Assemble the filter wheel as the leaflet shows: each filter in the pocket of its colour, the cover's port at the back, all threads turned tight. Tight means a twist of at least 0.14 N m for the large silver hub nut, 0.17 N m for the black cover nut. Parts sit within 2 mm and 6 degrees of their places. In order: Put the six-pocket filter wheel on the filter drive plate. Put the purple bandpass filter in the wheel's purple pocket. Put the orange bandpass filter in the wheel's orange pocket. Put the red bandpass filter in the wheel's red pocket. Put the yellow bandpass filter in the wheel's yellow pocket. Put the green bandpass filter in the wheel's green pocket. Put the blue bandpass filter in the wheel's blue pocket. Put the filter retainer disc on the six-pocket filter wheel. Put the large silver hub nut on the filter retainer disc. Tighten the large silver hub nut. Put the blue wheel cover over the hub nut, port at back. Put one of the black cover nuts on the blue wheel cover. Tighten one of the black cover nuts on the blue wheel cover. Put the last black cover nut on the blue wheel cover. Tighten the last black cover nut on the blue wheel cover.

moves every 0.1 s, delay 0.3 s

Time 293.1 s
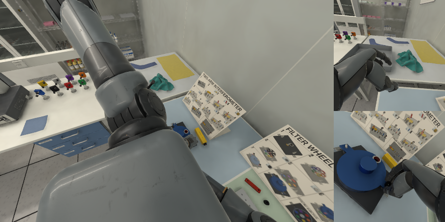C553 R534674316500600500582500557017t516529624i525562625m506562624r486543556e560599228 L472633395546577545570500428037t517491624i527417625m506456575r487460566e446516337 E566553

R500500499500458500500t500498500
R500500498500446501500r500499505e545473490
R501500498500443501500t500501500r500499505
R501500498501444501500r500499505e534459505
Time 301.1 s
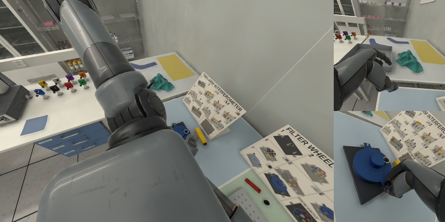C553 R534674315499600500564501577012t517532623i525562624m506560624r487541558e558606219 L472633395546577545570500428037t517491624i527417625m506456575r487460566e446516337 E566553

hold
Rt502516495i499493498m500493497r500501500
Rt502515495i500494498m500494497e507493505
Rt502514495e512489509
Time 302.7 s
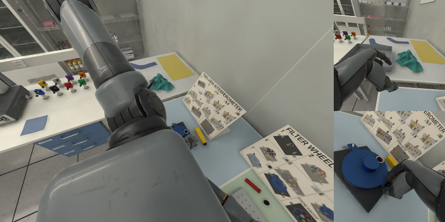C553 R534673316500600499564500577023t517527624i525567625m506565624r486543557e564603219 L472633395546577545570500428037t517491624i527417625m506456575r487460566e447515336 E566553

R499500499500447501500r500499506e536450520
R499499500500453501500
R501499500500463501500r500499504
R501500499500469501500
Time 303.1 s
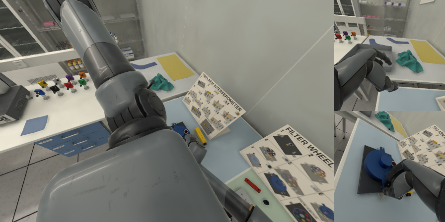C552 R534674315501600500490500600025t517526624i525567624m506567624r487541562e579590221 L472632395546577545570500428037t517491624i527417625m506456575r487460566e446516337 E566553

R502499498500480501500
hold
hold
hold
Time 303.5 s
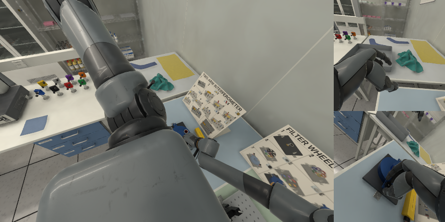C553 R534674315501600500440500580025t517526624i525567625m506567624r487540566e580567236 L472633395546577545570500428037t517491624i527417625m506456575r487460566e446516336 E566553

R501500500
hold
Re501503498
Re503507495
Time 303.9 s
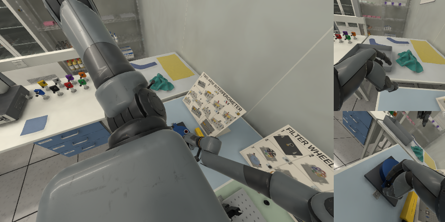C553 R534673315500600500438500579025t517526624i525567625m506567624r487540567e579566238 L472632395546577545570500428037t517491624i527417625m506456575r487460566e446516337 E566553

Re504510492
Re504512490
Rt500505500i500495500m500496500e504512489
R500500500500502500500
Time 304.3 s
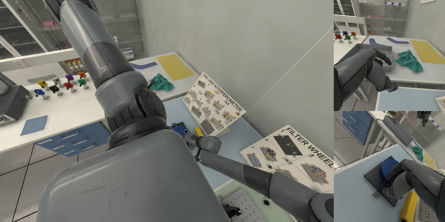C553 R535673315500600500438500579025t517526624i525567625m506567624r487540567e580568235 L472633395546577545570500428037t517491624i527417625m506456575r487460566e446515336 E566553

R500500500500503500500t500505500m500495500
R500500500500503500500t500502500m500498500
R500500500500503500500t501509498i500495499m500497499r500500499
R500500500500504500500t502517494i499492497m500494497r500500497
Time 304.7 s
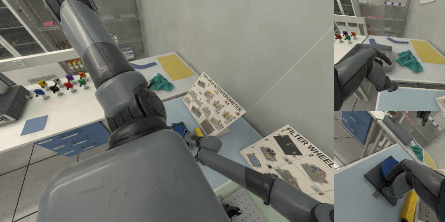C553 R534674315500600500440500580017t517530624i525564625m506564624r487540567e582573232 L472633395546577545570500428037t517491624i527417625m506456575r487460566e446516337 E566553

R500500500500504500500t502519494i499491497m500493497
R500500501500504500500i499490497m500492497r500500497
R499500501500510500500r500500497
R499500501500523500500t503519494i499490497r500500497
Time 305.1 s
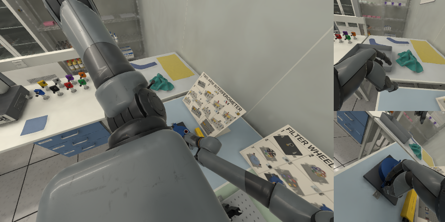C553 R534674315500600500444500583013t516532623i525563624m506562624r487540565e582577229 L472633395546577545570500428037t517491624i527417625m506456575r487460566e446516337 E566553

R499500501500534500500t503520493i499490497r500500497
R500500501500541499500
R500500502500545499500t503519493i499491497r500501497e461545478
R500500502500547499500t502517494m500494498
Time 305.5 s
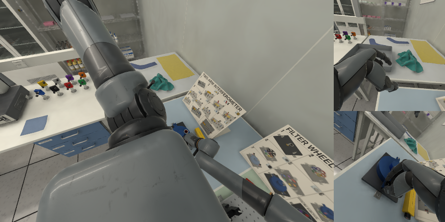C553 R534674315500600499466501594012t516532623i525561624m506560624r487540561e578593217 L472633395546577545570500428037t517491624i527417625m506456575r487460566e446516336 E566553

R501500502500547499500t502516495i499491497r500501498e462522503
R501500502500547499500m500495498r500501499e468509516
R501500502500544499500t502516495i499492498r500501499e476498525
R501500501500527499500t502516495m500496498r500501499e488494520
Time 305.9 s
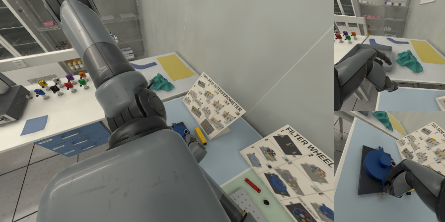C553 R534674315499600499532501595012t517532623i525562624m506561624r487541558e562608212 L472632395546577545570500428037t517491624i527417625m506456575r487460566e447516337 E566553

R501500501500509499500i499493498r500501499
Rt502515496
Rt502514496i500494498
R501500501500500500500t502511497i500495498m500497499
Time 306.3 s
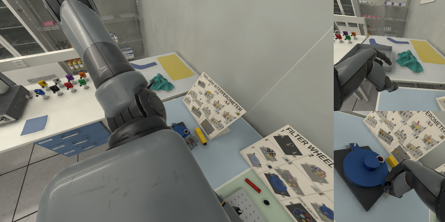C553 R534674316500600500573500568013t516532623i525561625m506560624r486542557e556607219 L472633395546577545570500428037t517491624i527417625m506456575r487460566e447516337 E566553

R501500501500502500500t501504499i500498500m500499500
R501500501500503500500t500499500i500501500m500501500e502497505
Ri500501500m500502500
Rt500499500i500502500m500502500
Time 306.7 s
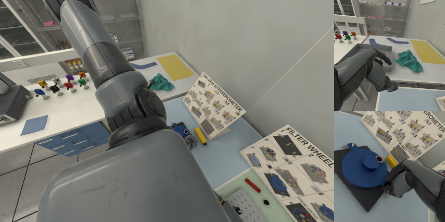C553 R534674316500600500574500567013t516531624i525561624m506560624r486543556e555608219 L472633395546577545570500428037t517491624i527417625m506456575r487460566e446516337 E566553

R500500500500498500500t500499500i500503500m500503500
R500500500500493500500t500497500i500504500m500504500
R500500500500475500500t500497499m500503500
R500500500500456500500i500502500e542482490
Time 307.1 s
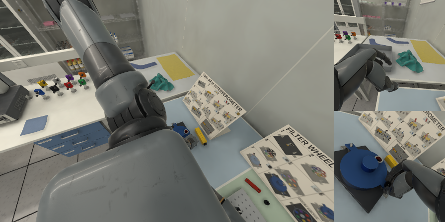C553 R534674316500600500576500566018t516528624i525563625m506562624r486543556e556607220 L472632395546577545570500428037t517491624i527417625m506456575r487460566e446515336 E566553

R501500498500447500500t501499500i500502500m500501500r500498504
R501499498501445501500t501500500m500501500r500497506e544464501
R500500498501444502500r500498508
R499500498500446501500t500501500m500501501e528439533
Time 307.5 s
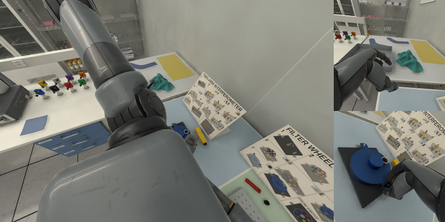C553 R534674316501600499538500592024t516525623i525566625m506566624r486543556e571600217 L472633395546577545570500428037t517491624i527417625m506456575r487460566e447516337 E566553

R500499499500456501500r500500504
R500499500500465501500
R502499500500475501500r500500502
hold
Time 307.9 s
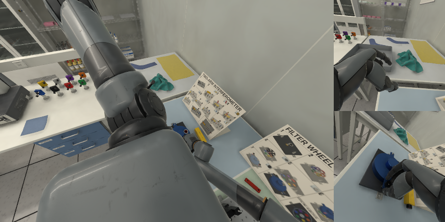C553 R534674315501600500460500592025t517526623i525568625m506567624r487540565e582577229 L472633395546577545570500428037t517491624i527417625m506456575r487460566e446516337 E566553

hold
hold
hold
R500500500500499500500
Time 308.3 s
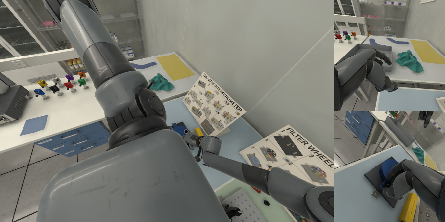C553 R535674315500600500436500576025t517526623i525568625m506567625r487540567e578563239 L472633395546577545570500428037t517491624i527417625m506456575r487460566e447516336 E566553

hold
R500500501500500500500
hold
hold
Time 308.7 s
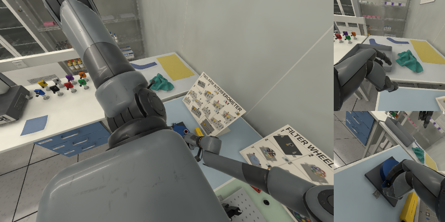C553 R534674315500600500435500576025t517526623i525568625m506567625r487540567e577563241 L472632395546577545570500428037t517491624i527417625m506456575r487460566e446516337 E566553

R500499499
hold
Rt500501500i500498500m500498500e501505497
R500500500500501500500t500504500i500495500m500494500
